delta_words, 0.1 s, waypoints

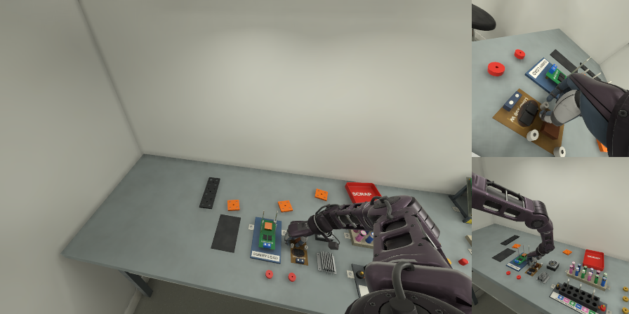R 211 740 348, -8 99 -8, -98 -7 17, 12, tips 13 22 104, 13 56 105, 5 37 62, -8 34 55, -18 33 50. Base. Camera 758, 0 66 75, 100 0 0

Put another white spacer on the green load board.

R left 1 tipaway 0t500500500i500500500m500500500l500499499 B500500500
